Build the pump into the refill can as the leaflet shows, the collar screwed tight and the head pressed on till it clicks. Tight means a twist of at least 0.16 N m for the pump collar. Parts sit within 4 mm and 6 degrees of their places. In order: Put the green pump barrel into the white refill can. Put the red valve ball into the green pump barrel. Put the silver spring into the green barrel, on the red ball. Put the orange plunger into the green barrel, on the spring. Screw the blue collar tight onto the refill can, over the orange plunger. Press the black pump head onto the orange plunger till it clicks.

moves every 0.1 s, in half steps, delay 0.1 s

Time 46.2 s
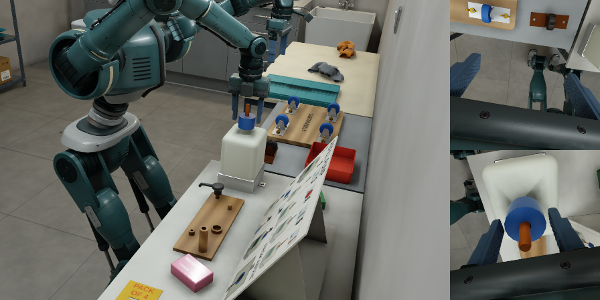C528 R524628541501600500597499475059e467537507 L551599607500600500459500409110e518566671

R500500502500412500500
R500500500498392500500
R500502500498388500500
R500500500498388502500
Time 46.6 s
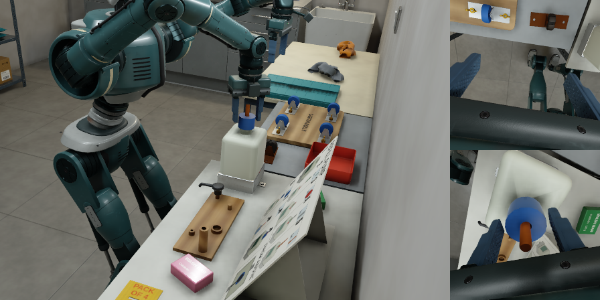C528 R524628541501600500593499537059e469541501 L551599607500600500459500409110e518566671

R500500500498388502500
R500500500500388500500
R500502500500388500500
R500502500498388500500
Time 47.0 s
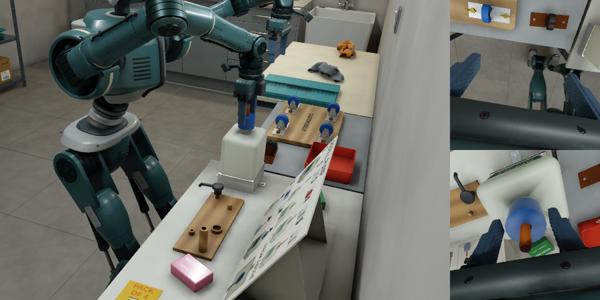C528 R524628541501600500535499593059e471547494 L551599607500600500459500409110e518566671

R500500500498388500500
R500500500498390502500
R500500500498388502500
R500500502500388500500e505522486
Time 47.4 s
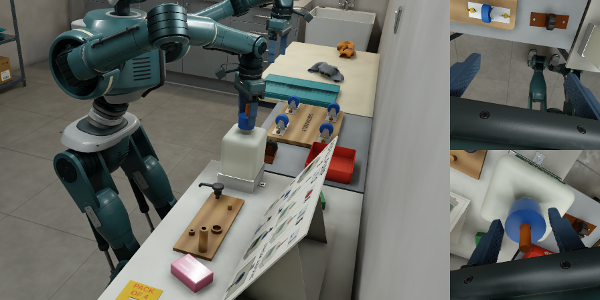C528 R524628541501600500455501590059e473554489 L551599607500600500459500409110e518566671

R500500500500388500500
R500500500498388500500
R500502500498388502500
R500502500498388502500
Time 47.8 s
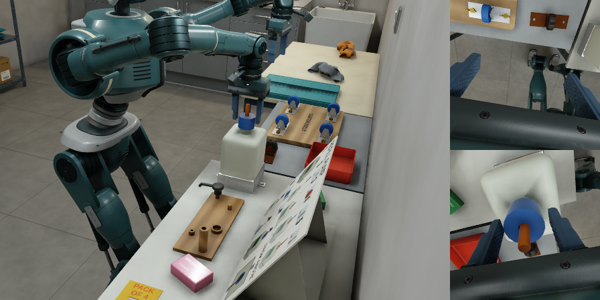C528 R524628541501600500404501528059e474559486 L551599607500600500459500409110e518566671

R500500500498388500500
R500500500498388500500e502516494
R500500500498388502500
R500500500498388502500
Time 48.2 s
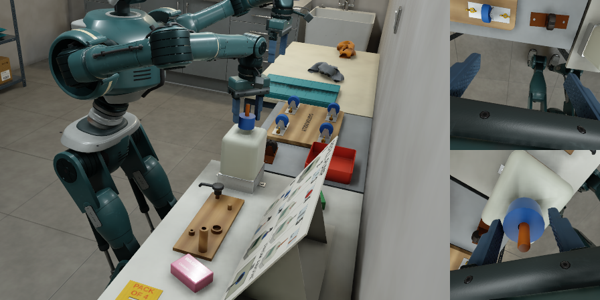C528 R524628541501600500415501448059e475564485 L551599607500600500459500409110e518567671

R500500500500388502500
R500500500500388500500e502514494
R500500500498396500500
R500500502498434500500
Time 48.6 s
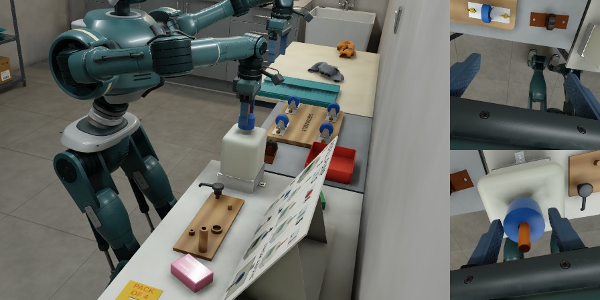C528 R524627541501600500480501402059e475568483 L551599607500600500459500409110e518566671

R500502502500474500500
hold
R500500500500500500484
hold
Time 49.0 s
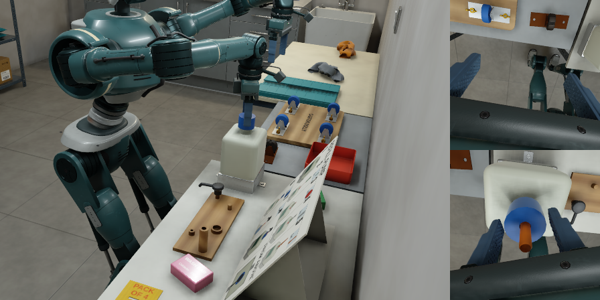C528 R524628541502600500500500400059e476569483 L551599607500600500459500409110e518566671

hold
hold
R500500500500508500500
R500500500500546500500
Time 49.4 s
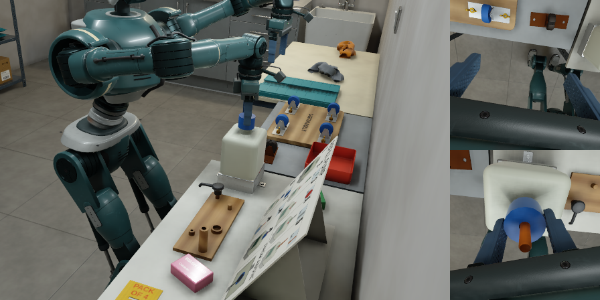C528 R524628541501600500500500400048e476569483 L551599607500600500459500409110e518566671

R500500500502588500500
R500500500502608500500e496482504
R500500500502612500500
R500500500502614498500
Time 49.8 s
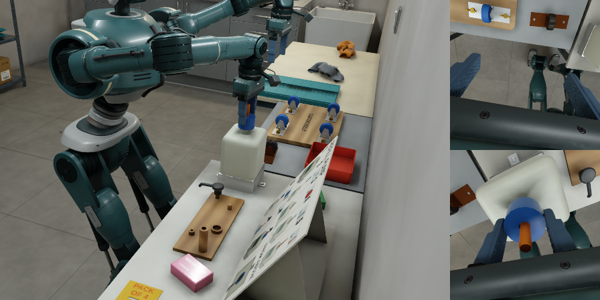C528 R524628541501600500441500419048e476567484 L551599607500600500459500409110e518566671

R500500500502614498500e494480504
R500500498502612498500
R500500498502612496500
R498500498502612496500e492474505
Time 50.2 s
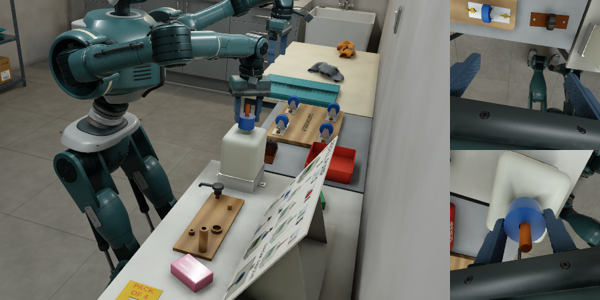C528 R524628542500600500401500489048e475563486 L551599608500600500459500409110e518566671

R498500498500612496500
R498500498500612498500
R498500498500614498500
R498500498500612498500e493470514
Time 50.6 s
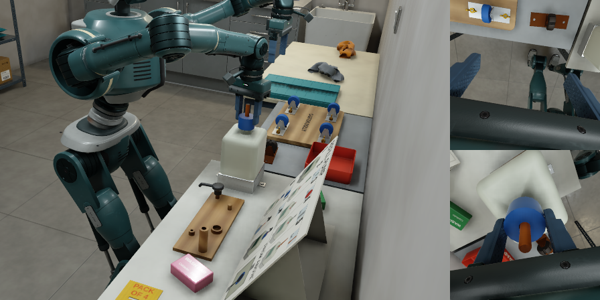C528 R524628542501600501425500566048e474558487 L552599607500600500459500409110e518566671

R496500498500612500500
R496500498500612500500
R496500500500612500500
R496500500500612500500e490468523
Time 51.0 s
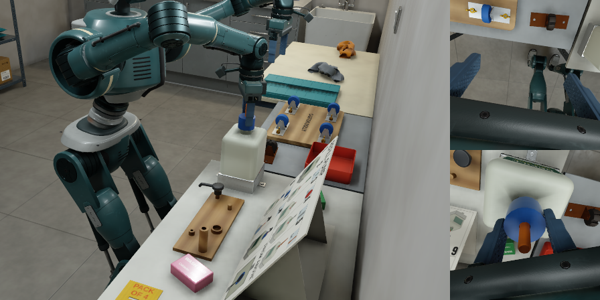C528 R524628541501600500498500600048e473553490 L552599607500600500459500409110e518566671

R496500500502612500500
R496500500502612498500
R496500500502612498500
R496498500502612498500
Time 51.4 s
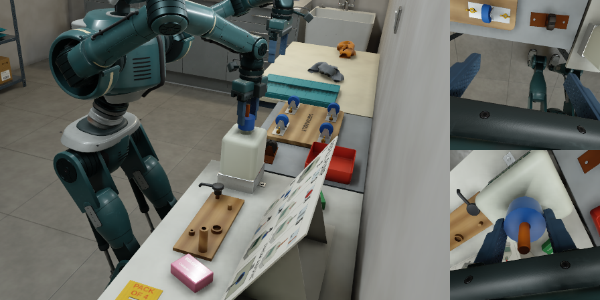C528 R524629541501600500572500569048e471547495 L552599607500600500459500409110e518566671

R496498500502612498500e488468533
R498498502502612498500
R498498500502604498500
R498498500500566498500
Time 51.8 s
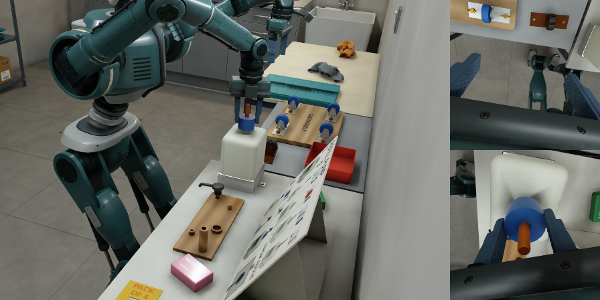C528 R524629541500600500600500494048e469541502 L551599607500600500459500409110e518566671

R498498500500526498500
hold
hold
R500498500500498498511
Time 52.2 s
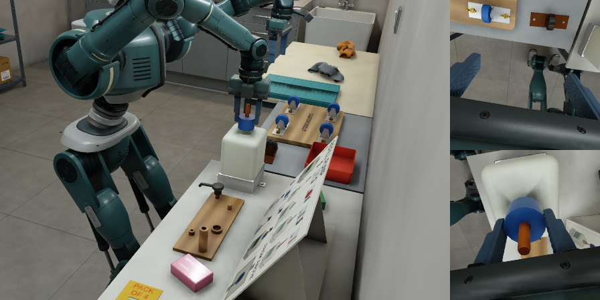C528 R524629541500600500597500474048e468539505 L552599607500600500459500409110e518566671

R500498498500492498500
R500498500498454498500
R500500500498412500500
R500502500498392502500
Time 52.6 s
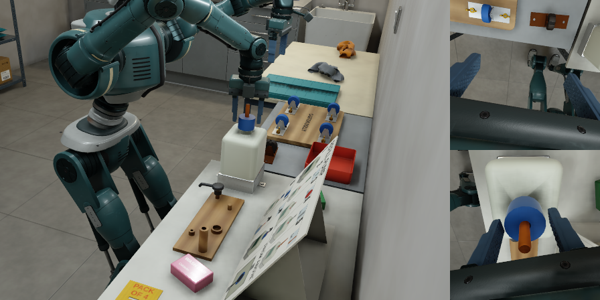C528 R524628541501600500600499496059e468540503 L551599607500600500459500409110e518566671

R500502500498388500500
R500500500500388500500
R500500500500388500500
R500500500498388500500
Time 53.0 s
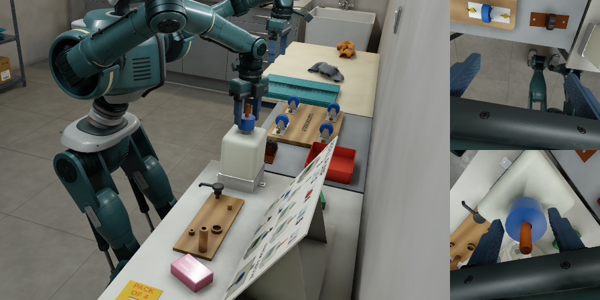C528 R524628541501600501570499571059e470546496 L551599607500600500459500409110e518566671

R500502502498388500500e507524482
R500500500498388502500
R500500500498388502500
R500500500498388500500
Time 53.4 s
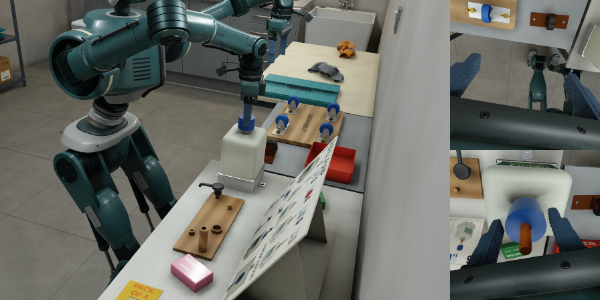C528 R524628541501600500495500600059e472552491 L551599607500600500459500409110e518567671

R500500500500388500500
R500500502500388502500
R500502500498388502500e505520490
R500502500498388500500
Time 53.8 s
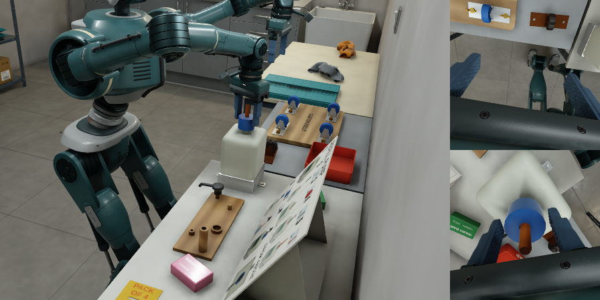C528 R524628541501600500423500564059e474558487 L551599607500600500459500409110e518567671

R500500500498388500500
R500500500500388500500
R500500500500388502500
R500500500498388502500
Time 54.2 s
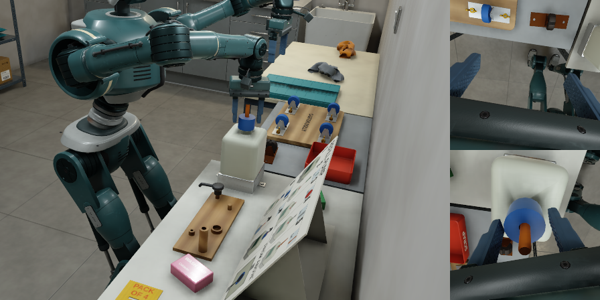C528 R524628541501600501401501487059e474563485 L551599607500600500459500409110e518566671

R500500502498388500500e504514496
R500500502498388500500
R500500500498388500500
R500502500498388502500
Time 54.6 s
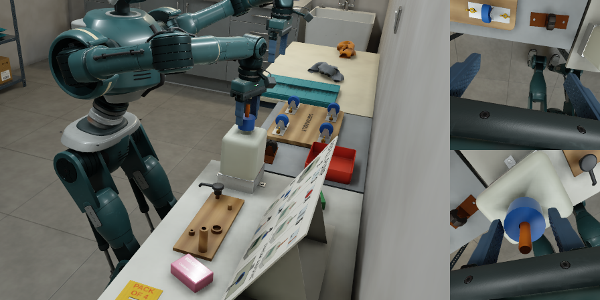C528 R524628541501600500443501418059e475566484 L551599607500600500459500409110e518566671

R500500500500394502500
R500500500500434500500
R500500500500476500500
hold
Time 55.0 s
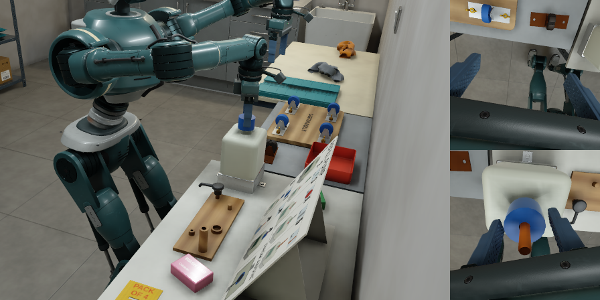C528 R524628541501600500499500400059e476570483 L551599607500600500459500409110e518566671

R500500502500500500484
R500500500
hold
hold
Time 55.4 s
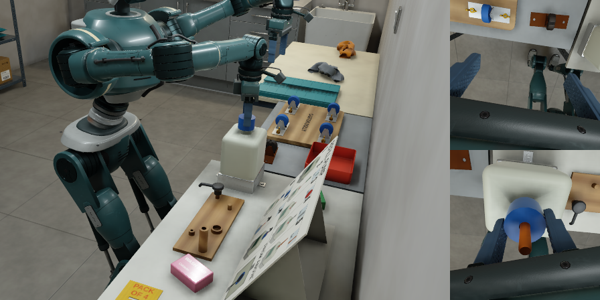C528 R524628541501600500500500400048e476570483 L551599607500600500459500409110e518566671

R500500500500508500500
R500500500500546500500e498486504
R500500500500588500500
R500500500502608500500
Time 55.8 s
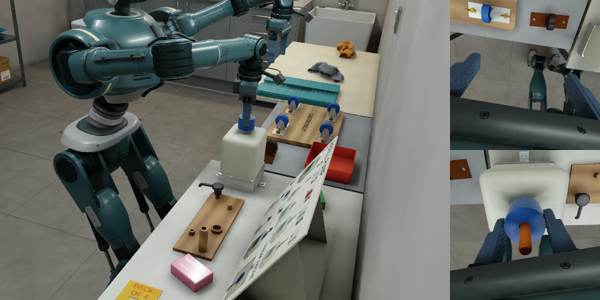C528 R524629541501600500478500403048e476569483 L551599607500600500459500409110e518566671

R500500500502612498500
R500500500502612498500e496478506
R500500500502612498500
R500500498502614498500
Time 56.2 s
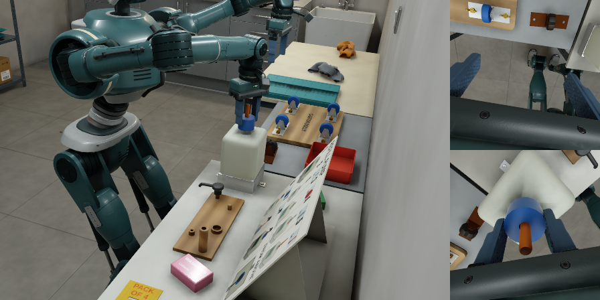C528 R524629542501600500414500450048e475566485 L551599607500600500459500409110e518566671

R500500498502614498500
R500500498502612498500e492476505
R498500498502612496500
R498500498500612496500
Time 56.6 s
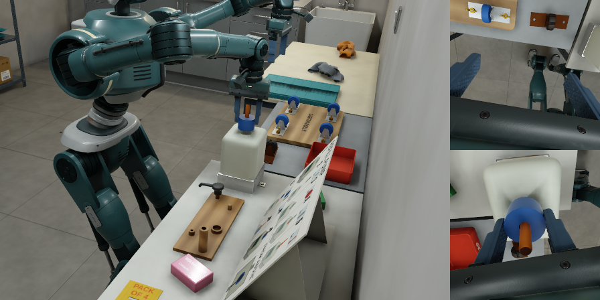C528 R524629542500600501405500530048e475561486 L551599607500600500459500409110e518566671

R498500498500612498500
R498500498500614500500e493472514
R498500498500614500500
R498500498500612500500
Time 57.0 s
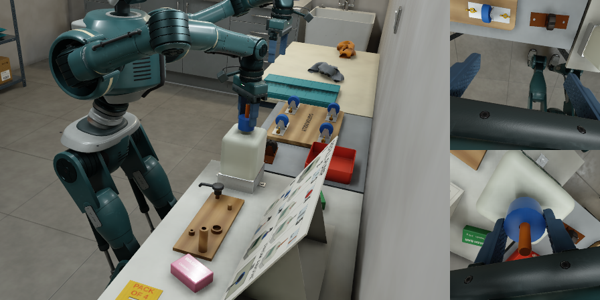C528 R524629542501600501458500591047e473557488 L551599607500600500459500409110e518567671

R498500498500612498500
R498500498500612498500e491468519
R498500498502612500500
R498500498502612500500
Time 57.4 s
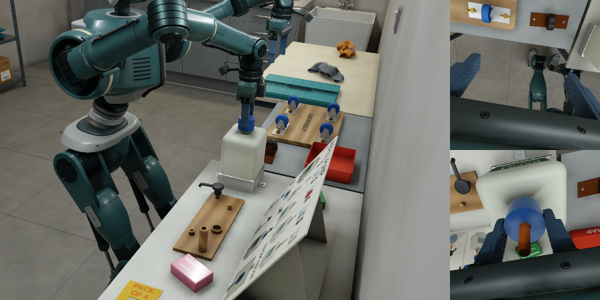C528 R524629541501600500538499592047e472551492 L551599607500600500459500409110e518566671

R498498498502612500500
R498498498502612498500e490468529
R498498498502612498500
R498498498502612498500
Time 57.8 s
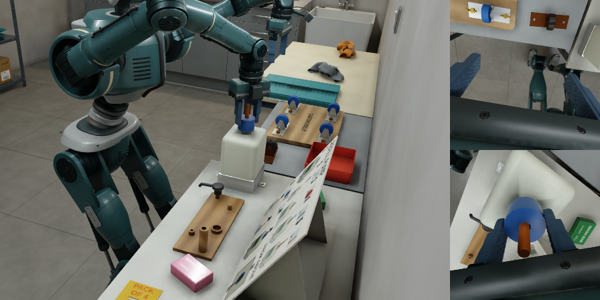C528 R524629541501600500594499534047e471545498 L551599607500600500459500409110e518566671

R498498498502606498500
R498498498500566498500
R500498498500526498500
hold
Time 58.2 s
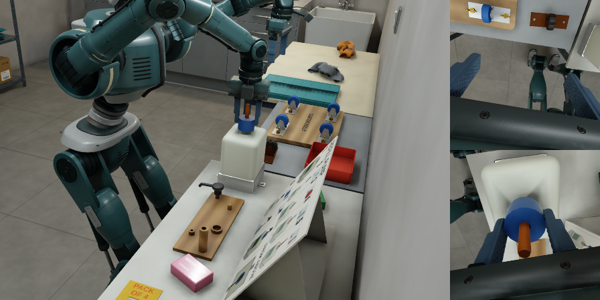C528 R524630541501600500597499475047e469540503 L551599608500600500459500409110e518566671

hold
R500498498500498500512
hold
hold
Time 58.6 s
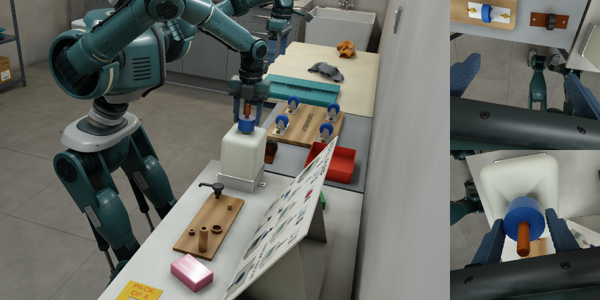C528 R524629541500600501597500474057e469540503 L551599607500600500459500409110e518566671

hold
R498500502498492498500
R498500500498454500500
R500500500498412500500
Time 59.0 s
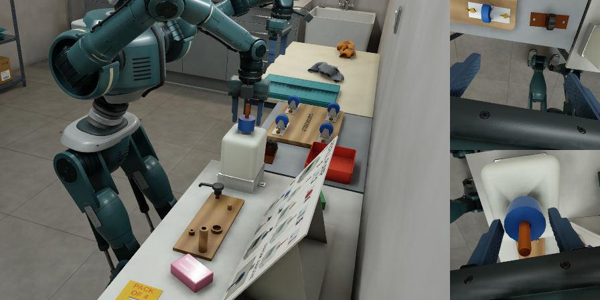C528 R524629541501600500598499480059e469540503 L551599607500600500459500409110e518566671

R502502500500392500500
R500502500500388502500
R500500500498388502500
R500500500498388500500
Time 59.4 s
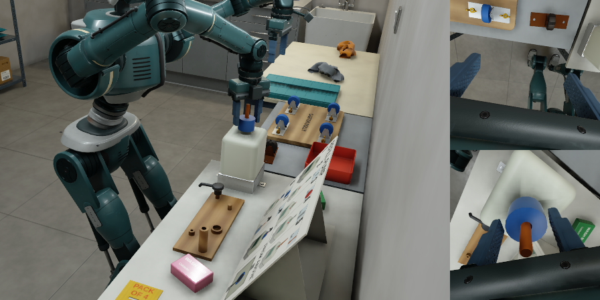C528 R524629541501600500583499556059e471545497 L551599607500600500459500409110e518566671

R500500502500390500500e506524478
R500500500500388500500
R500500500498388500500
R500500500498388500500
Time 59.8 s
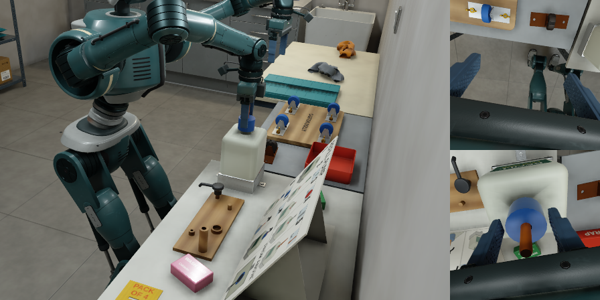C528 R524629541501600500516499599059e472551491 L551599607500600500459500409110e518566671

R500500500498388502500
R500500500498388502500
R500502502500388500500e505520488
R500500502500388500500
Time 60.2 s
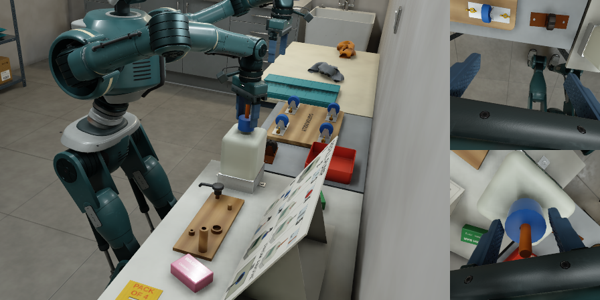C528 R524629541501600500438501578059e474557488 L551599607500600500459500409110e518566671

R500500500498388500500
R500500500498388500500
R500502500498388502500
R500500500498388502500
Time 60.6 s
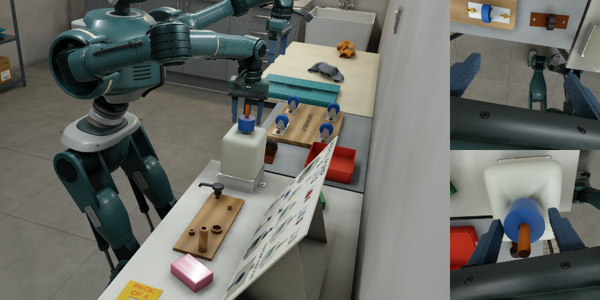C528 R524629541501600500400501507059e474562485 L551599607500600500459500409110e518566671

R500500500498388502500
R500500500500388500500e502514496
R500500502500388500500
R500500500498388500500
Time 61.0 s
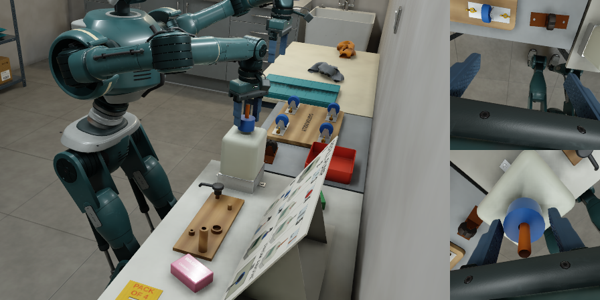C528 R524629541501600500427501432059e475566484 L551599607500600500459500409110e518566671

R500500500498388502500
R500500500498394502500
R500502500500432500500
hold
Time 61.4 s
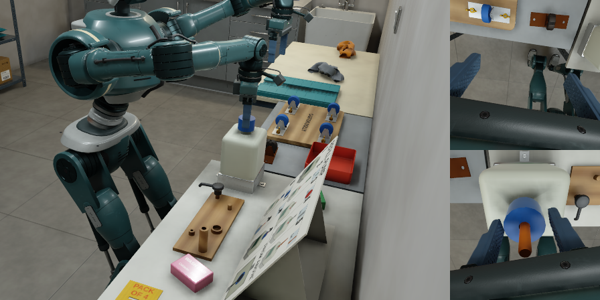C528 R524629541501600500496500400059e476570483 L551599607500600500459500409110e518567671

R500500500500496500500
R500500502500500500484
hold
R500500500
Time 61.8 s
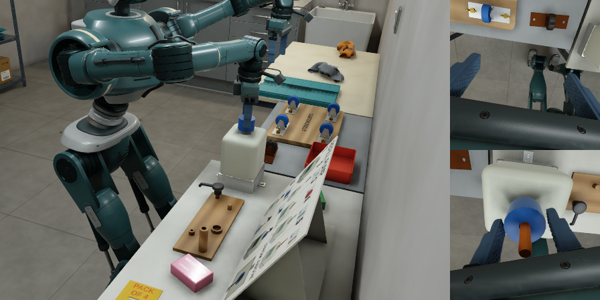C528 R524629541501600501500501400051e476571483 L551599607500600500459500409110e518567671

hold
R500500500500508500500
R500500500500546500500
R500500500500588500500e498480506
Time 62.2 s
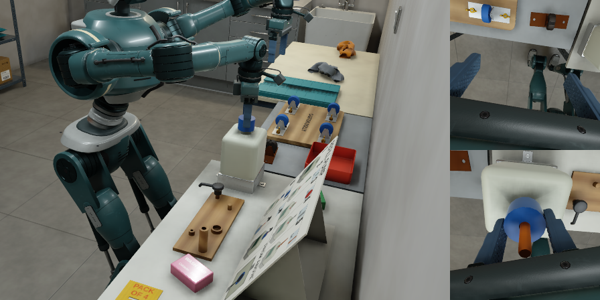C528 R524629541501600500494501400048e476571483 L551599607500600500459500409110e518567671

R500500500502608500500
R500500500502612500500
R500500500502614498500
R500500498502612498500e496478506
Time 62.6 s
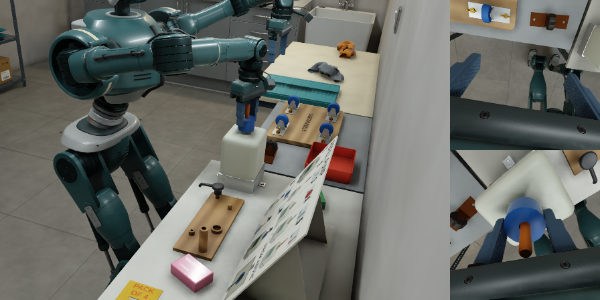C528 R524629542501600500425500433048e476567484 L551599607500600500459500409110e518566671

R500500498502612498500
R500500498502612498500
R500500498502614496500
R498500498502614496500e492474505
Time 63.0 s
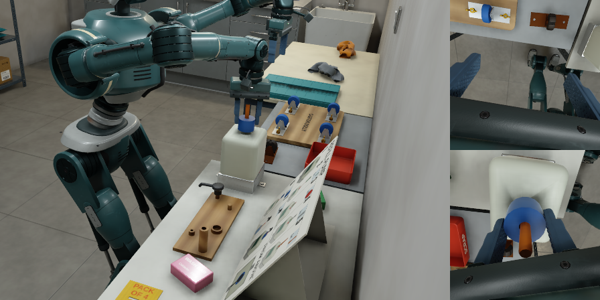C528 R524630542500600500400500510048e475563486 L551599607500600500459500409110e518566671

R498500498500612498500
R498500498500612498500
R498500498500612498500
R498498498500612498500e493470516
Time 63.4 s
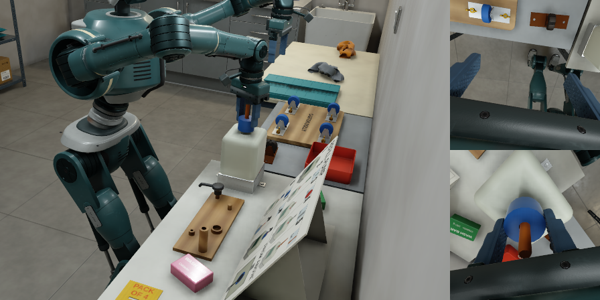C528 R524630542501600501440500580048e474559487 L551599607500600500459500409110e518567671

R496498498500612500500
R496498498500612500500
R496498498500612500500
R496498498502614500500e492468522
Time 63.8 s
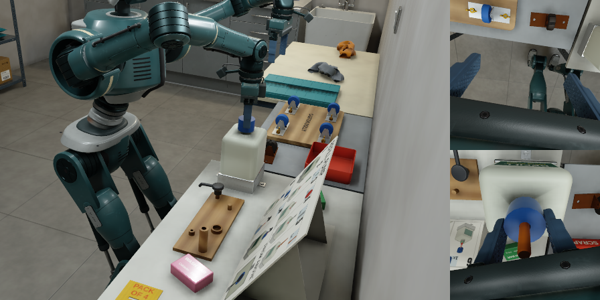C528 R524630541501600500518500598048e473553491 L552599607500600500459500409110e518567671

R496498500502612498500
R498498500502612498500
R498498500502612498500
R498498500502612498500
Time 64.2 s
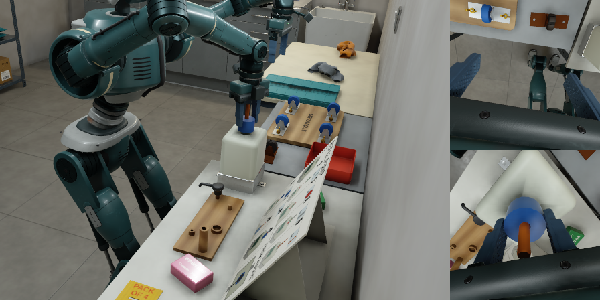C528 R524630541501600500585500553048e471547496 L552599607500600500459500409110e518566671

R498498500502614498500
R498498500502606498500
R498498498502568498500
R500498500500528498500
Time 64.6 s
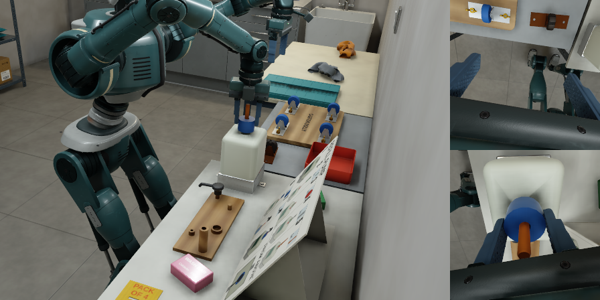C528 R524630541500600500598500481048e470542502 L551599607500600500459500409110e518566671

R500498500
hold
R500498500500502498510
R500498500500502498508
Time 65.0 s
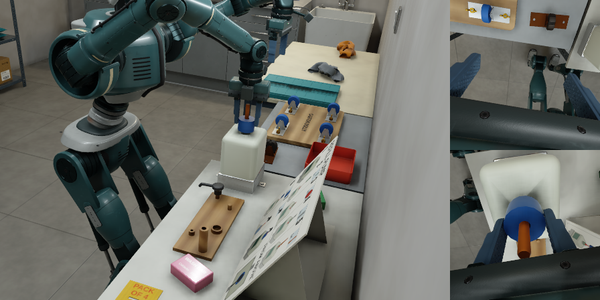C528 R524630541501600500597499476048e469541502 L551599607500600500459500409110e518566671

hold
R500502500500502500500
R500500500500500500500
R500492500500488500500
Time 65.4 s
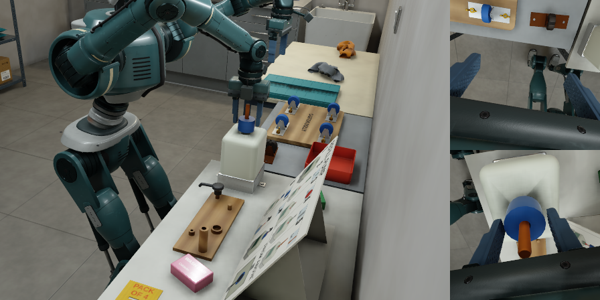C528 R524630541501600500597499475056e469541502 L551599607500600500459500409110e518566671

R500482500500472500500
R500468500500446500500
R500454500500422502500
R502442500498406502500
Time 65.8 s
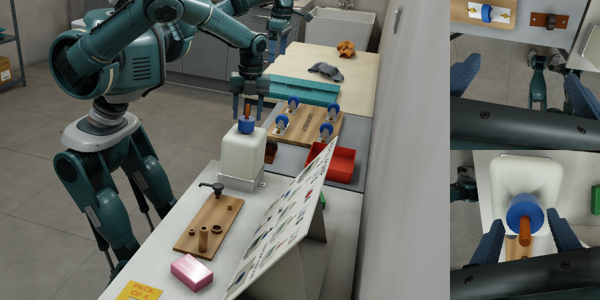C528 R524625541501600500600499504056e468541500 L551599607500600500459500409110e518566671

R500438500498398500500
R498442496498394500500e490504475
R493456487498394502497e492508473
R484482473498392502500e489516457
